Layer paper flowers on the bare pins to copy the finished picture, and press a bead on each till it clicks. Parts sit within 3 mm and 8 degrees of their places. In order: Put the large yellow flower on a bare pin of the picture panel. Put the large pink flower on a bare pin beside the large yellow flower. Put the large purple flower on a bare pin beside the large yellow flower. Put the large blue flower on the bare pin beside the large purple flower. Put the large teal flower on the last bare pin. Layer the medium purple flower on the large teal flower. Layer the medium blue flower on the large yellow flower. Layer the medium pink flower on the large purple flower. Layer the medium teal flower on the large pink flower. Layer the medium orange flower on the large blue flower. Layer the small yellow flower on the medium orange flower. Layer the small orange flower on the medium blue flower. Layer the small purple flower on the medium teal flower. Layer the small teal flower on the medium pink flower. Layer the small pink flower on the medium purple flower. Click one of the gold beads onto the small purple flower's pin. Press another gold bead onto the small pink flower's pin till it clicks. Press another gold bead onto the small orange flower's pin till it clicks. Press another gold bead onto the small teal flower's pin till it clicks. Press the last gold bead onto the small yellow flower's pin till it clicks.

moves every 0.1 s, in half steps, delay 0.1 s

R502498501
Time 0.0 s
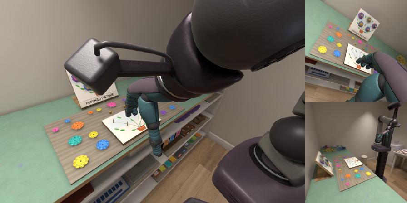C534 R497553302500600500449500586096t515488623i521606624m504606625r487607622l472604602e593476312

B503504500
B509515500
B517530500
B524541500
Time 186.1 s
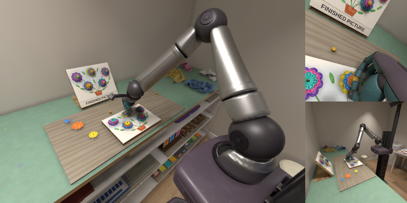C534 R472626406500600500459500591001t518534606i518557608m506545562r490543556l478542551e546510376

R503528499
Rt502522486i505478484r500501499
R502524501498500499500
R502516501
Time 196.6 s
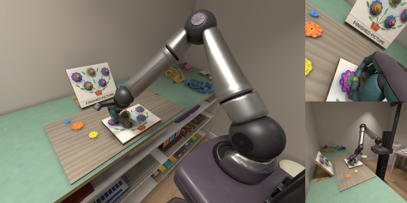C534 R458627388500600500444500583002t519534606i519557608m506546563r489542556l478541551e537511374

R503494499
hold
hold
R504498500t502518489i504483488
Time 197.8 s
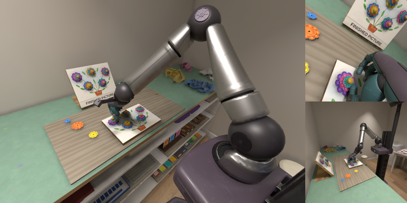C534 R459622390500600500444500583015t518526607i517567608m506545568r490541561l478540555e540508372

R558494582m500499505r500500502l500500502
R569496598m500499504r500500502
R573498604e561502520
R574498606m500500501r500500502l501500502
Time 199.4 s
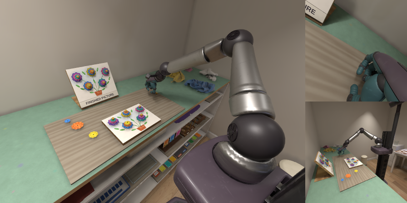C534 R507621461500600500443500582013t518527606i517567608m506544574r490540566l478540559e583526389

R568500595e548582525
R556506577
R541512557
R523520532
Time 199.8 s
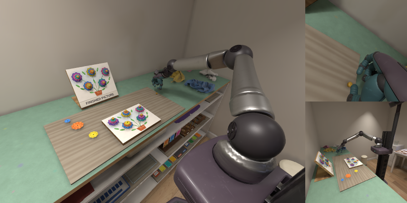C534 R516622475500600500443500582013t518527606i517567608m506544574r490540566l478540559e589536392

R510524513
R502520501
R499514497
R499506497500500500500
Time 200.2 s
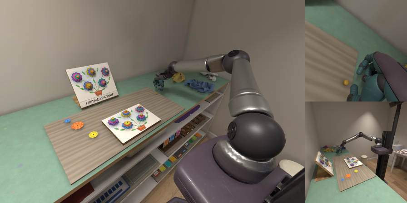C534 R518626478500600500442500582013t518527606i517567608m506544574r490540566l478540559e590541394

hold
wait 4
R499496497
hold
hold
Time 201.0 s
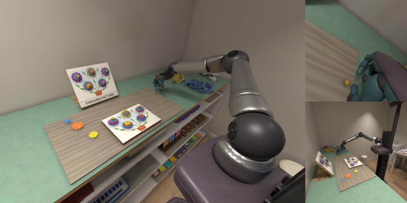C534 R518626478500600500442500582013t518527606i517567608m506544574r490540566l478540559e589541394

hold
R499512497
R500524496
R500534496
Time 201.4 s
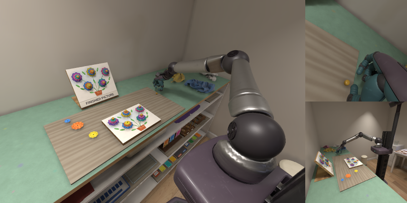C534 R518627478500600500442500582013t518527606i517567608m506544574r490540566l478540559e589541394

R501534498
R499534497
R499534497
R499526497
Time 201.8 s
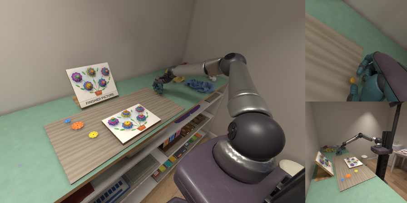C534 R518634478500600500442500582013t518527606i517567608m506544574r490540566l478540559e588545395

R501516498
hold
hold
hold
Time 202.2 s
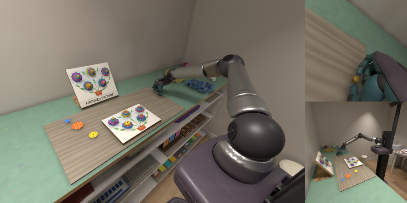C534 R518637478500600500442500582013t518527606i517567608m506544574r490540566l478540559e587546395

Rt500505500i501495500
hold
Ri501495500
Ri500495500
Rt500501500i500495500
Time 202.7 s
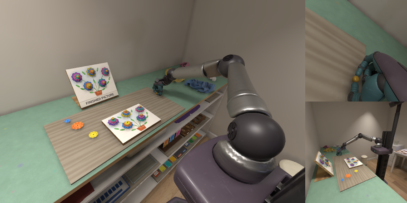C534 R518637478500600500442500582006t518532606i518562608m506544574r490540566l478540559e587546395

Rt500502500i500495500
hold
Rt500502499i500497498
Rt501505497i502494496m500500497r500500497l501500498
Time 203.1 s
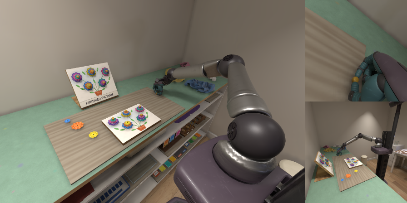C534 R518637478500600500442500582003t517532607i518558609m506544574r490540566l478540559e587546395

Rt501508495i502492494
Ri502492496m500500497r500500497l501500497
Rt501508496i501490495m500500497r500500497
Rt501508497m500500497l501500498
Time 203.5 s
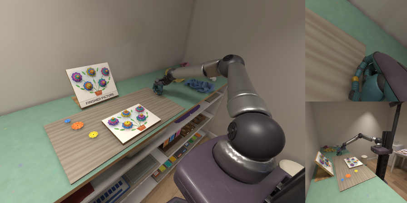C534 R518637478500600500442500582001t518534605i519558608m506544570r490540562l479540556e587546395

Rm500500497r500500497l500500498
Rm500500497l500500498
Rm500500497r500501497l500500498
R499498497
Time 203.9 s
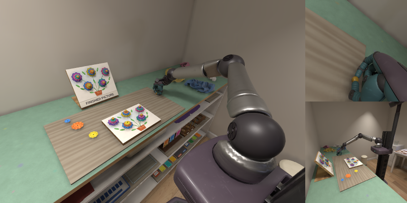C534 R518637478500600500442500582001t518534606i518558608m507544566r490540559l479540554e588546395

R499494497m500500497r500501498l500501498
R499488497e502502501
R501476498e508496497
R500464496m500501499r500501499l500501499
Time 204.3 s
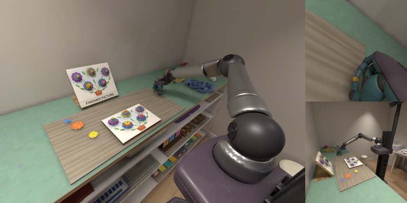C534 R518635478500600500442500582001t518534606i518557608m507544563r490541557l478541552e588546395

R495446482
R487430466
R474422439r500501499
R465426415
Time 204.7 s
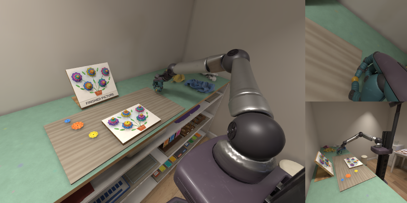C534 R516625473500600500443500582002t518534606i518557608m507545563r490542556l478541551e589536392

R457446394500498500500e484402462
R453468388e471410461
R452486385e458418462
R452494385
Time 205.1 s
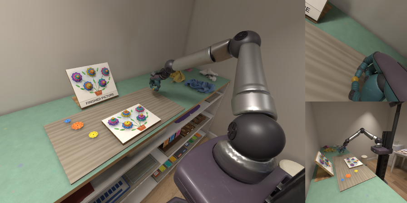C534 R508618455499600501442499581002t518534606i518557608m507545563r490542556l478541551e584519385

R451498383498498499500
R453500383e422426453
R453500383e423436451
R452498385e435448454
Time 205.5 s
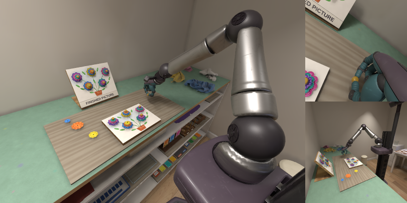C534 R500617435500600500441500581002t518534606i518557608m507545563r490542556l478541551e571505377

R453498383e452464464
R453498383500500500500
R454500386
R454500386
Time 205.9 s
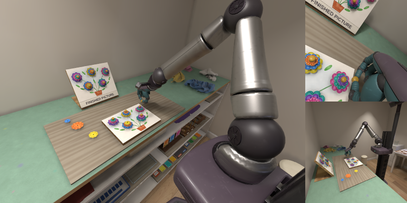C534 R492617417500600500441500581002t518534606i518557608m507545563r490542556l478541551e565500372

R454500386
R452498385500498500500
R455500389
R458500397
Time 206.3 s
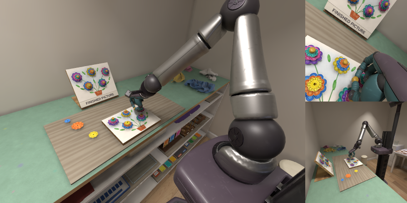C534 R484617398500600500441500580002t518534606i518557608m507545563r490542556l478541551e561499370

R467502416
R478504440
R488510467
R496512485
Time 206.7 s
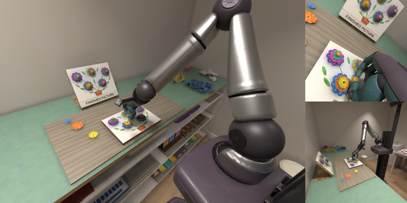C534 R478618384500600500440500580002t518534606i518557608m507545563r490542556l478541551e554499368

R500510496
R502506501
hold
hold
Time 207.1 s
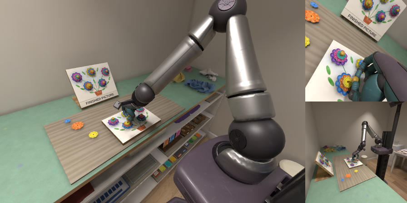C534 R477620383500600500440500580002t518534606i518557608m507545563r490542556l478541551e552500370

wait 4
R504500500
hold
hold
hold
R500512500t501511495i502488493
R500526500t502517490i504482488m500500501r500500501
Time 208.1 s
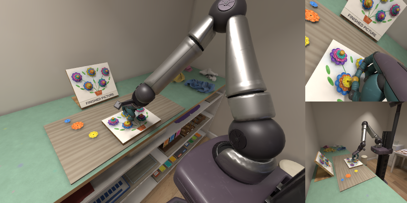C534 R478620383500600500440500580002t518534606i518557608m507545563r490542556l478541551e552501370

R499528502t503521487i505479484r500501500
R500520500t503522487i505478484
R503512499
R503508499t504522486m500500499
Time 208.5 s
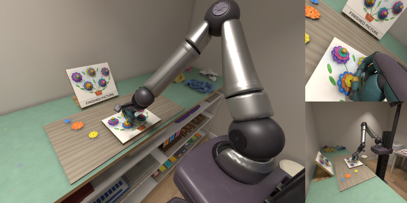C534 R477624384500600500440500580002t517534606i518557608m507545563r490543556l478541551e551504373

R503508499i505478483
R503508499
hold
R503508499
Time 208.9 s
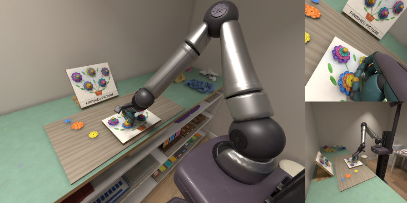C534 R477625384500600500440500580001t516534606i519557609m507545563r490543556l478541551e551505374

hold
hold
R503500499
R503492499
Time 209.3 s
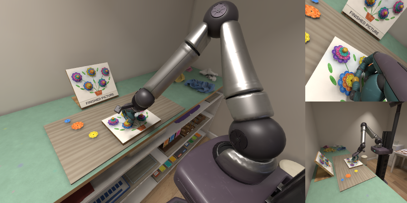C534 R477625384500600500440500580001t516534606i519557609m507545562r490543556l478541551e551505374

R501490498
hold
R504496495
R504502495
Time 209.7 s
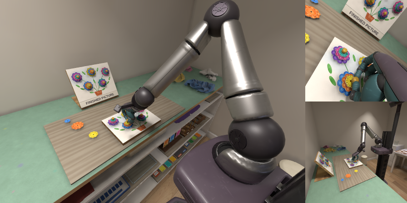C534 R477624384500600500440500580001t516534606i519557609m507545562r490543556l478541551e551504373

R503506497
R503508499t506522486
R503508499
R503508499
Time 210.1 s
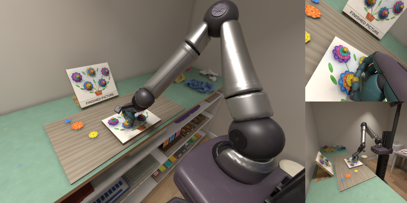C534 R477625383500600500440500580001t516534606i519557609m507545562r490543556l478541551e551505374

hold
hold
hold
hold
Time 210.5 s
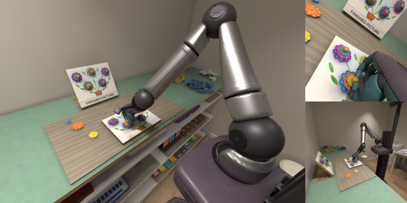C534 R477626384500600500440500580001t517534606i518557609m507545562r490543556l478541551e550506374

R505506498
R505512498
R505520498
R505526498
R503526497t504522486i505478484
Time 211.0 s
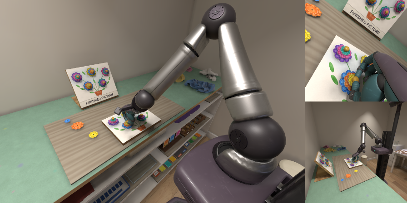C534 R477627384500600501440499580001t517534606i519557608m507545562r490543556l478541551e550507375

R505522498498500499500
R505514498
R505504498
R505496498
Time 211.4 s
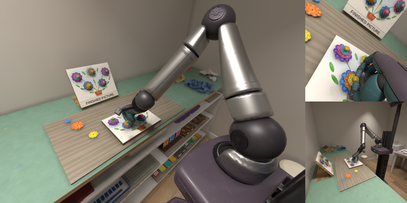C534 R477627384500600500440500580001t517535605i518558608m507545562r490543556l478541551e550507375

R505492498
R505492498
hold
hold
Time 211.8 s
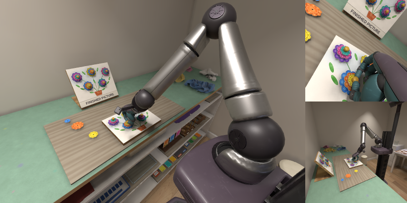C534 R477627383500600500440500580001t516534607i518557609m507545562r490543556l478541551e550506375

hold
R501496498t503518489i504483488
R501498498t501506497i501494497
Rt500499500i500501500
R502496501t500497500i500503500
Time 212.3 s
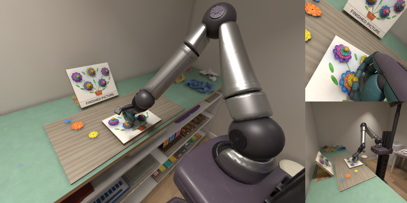C534 R478626383500600500440500580001t516534607i518557609m507545562r490543556l478541551e550506375

R502486501t500494500i499505500
R503472499t499485499i498517498m500499505r500498503l500499501
R505454493t500488499i498514498m500499506r500499503l501498506
R510440487t500494500i499508499m500501507r500498507l501498505
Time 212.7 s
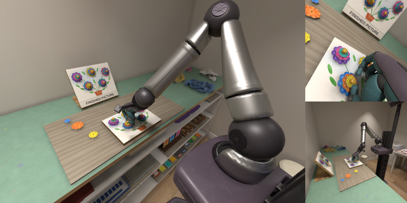C534 R477624383500600500440500580017t516524607i517568608m507544565r490542558l478541552e551504373

R518424478t501500500m500500506r500500504l500499503
R528418466t501502500i500499500m500500505r499500504l500500502
R536426457m500499504r500500502
R538440453r500500502
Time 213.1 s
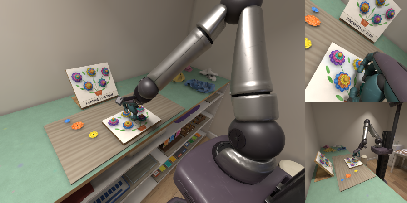C534 R481609378500600500440500580021t517521606i517572608m507544573r490541564l478539557e558491359

R529458464l501500502
R517472477r500499501
R508486491r500499501
Rr500499501
